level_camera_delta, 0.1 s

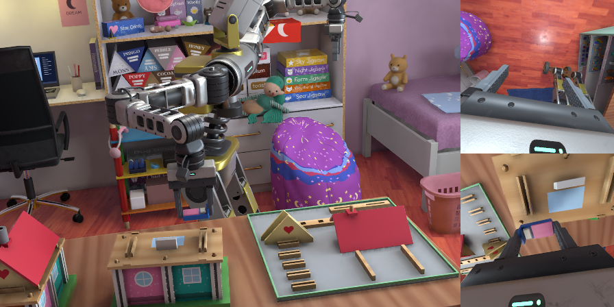R -121 613 1204, 0 100 0, -100 0 -9, 62. L 383 456 2157, 0 100 0, -24 0 -97, 110. Base. Camera 1608, -2 36 93, 100 6 0

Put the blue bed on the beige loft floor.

R458493477500503500490 L500500500
